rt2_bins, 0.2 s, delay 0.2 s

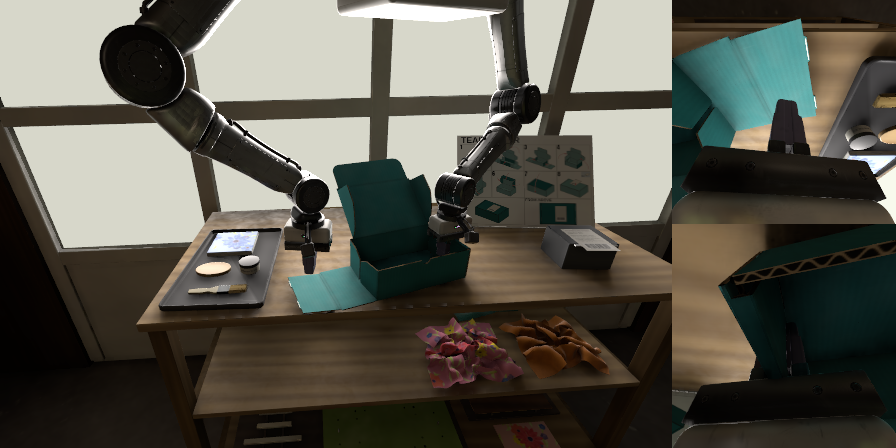R -71 -83 32, 0 0 -100, 18 98 0, 9. L -5 281 82, 1 1 -100, 61 79 1, 0. Base. Camera -580 548 480, 78 -46 -43, -51 -86 -2

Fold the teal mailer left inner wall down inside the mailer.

0 128 128 128 128 128 128 254 130 139 110 127 128 147 255 128 128 128
